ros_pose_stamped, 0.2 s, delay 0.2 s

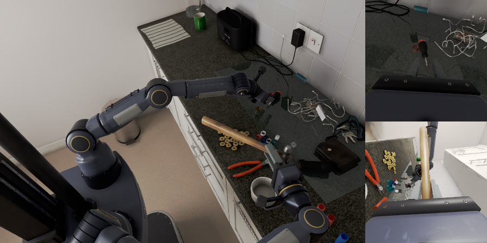R 611 -198 209, 18 98 0, 0 0 100, 24. L 842 135 61, 68 12 -72, 16 -99 0, 34. Camera 307 -559 844, 13 68 -72, 92 -35 -17
right_pose: {position: {x: 0.6109, y: -0.1981, z: 0.2089}, orientation: {x: 0.063, y: 0.703, z: 0.705, w: 0.062}}
right_gripper: {position: 0.0235}
left_pose: {position: {x: 0.8420, y: 0.1354, z: 0.0606}, orientation: {x: -0.924, y: -0.075, z: -0.373, w: 0.033}}
left_gripper: {position: 0.0340}

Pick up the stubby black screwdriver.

right_pose: {position: {x: 0.6111, y: -0.1981, z: 0.2094}, orientation: {x: 0.062, y: 0.703, z: 0.706, w: 0.062}}
right_gripper: {position: 0.0000}
left_pose: {position: {x: 0.8508, y: 0.1346, z: 0.0298}, orientation: {x: -0.925, y: -0.084, z: -0.370, w: 0.033}}
left_gripper: {position: 0.0200}
